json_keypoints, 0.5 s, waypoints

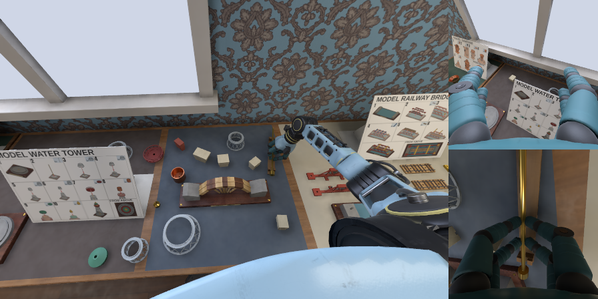R 496 -384 32, 14 27 -95, -45 -84 -31, 2, tips 19 -9 130, 19 9 131, -19 9 131, -19 -9 131. L 471 500 509, 91 16 -38, 17 -98 0, 112, tips 19 66 131, 19 -66 131, -19 -66 131, -19 66 131. Base. Head -18 54. Camera 123 -23 721, 56 -18 -81, -31 -95 0
{"right": {"points": [478.8, -416.1, 146.4, 500.9, -374.3, 35.6, 491.0, -392.9, 28.8], "thumb": [18.6, -9.2, 130.2], "index": [18.6, 9.1, 130.8], "middle": [-18.6, 8.9, 130.6], "ring": [-18.6, -9.3, 130.6]}, "left": {"points": [361.1, 480.7, 554.1, 482.0, 435.0, 509.0, 459.2, 564.7, 508.8], "thumb": [18.6, 66.1, 131.1], "index": [18.6, -66.0, 131.1], "middle": [-18.6, -66.0, 131.1], "ring": [-18.6, 66.1, 131.0]}, "base": [0.0, 0.0, 0.000], "head": [-0.315, 0.943]}

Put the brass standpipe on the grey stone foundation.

{"right": {"points": [469.1, -364.9, 229.1, 506.0, -334.1, 118.7, 499.7, -352.4, 113.3], "thumb": [18.6, 3.7, 124.0], "index": [18.6, -12.2, 119.3], "middle": [-18.6, -11.1, 119.3], "ring": [-18.6, 11.8, 119.2]}, "left": {"points": [360.8, 480.5, 554.2, 481.7, 434.8, 509.2, 458.9, 564.5, 509.0], "index": [18.6, -66.2, 131.0], "middle": [-18.6, -66.2, 131.0], "ring": [-18.6, 66.2, 131.0]}, "base": [0.2, -0.1, 0.000], "head": [-0.315, 0.941]}
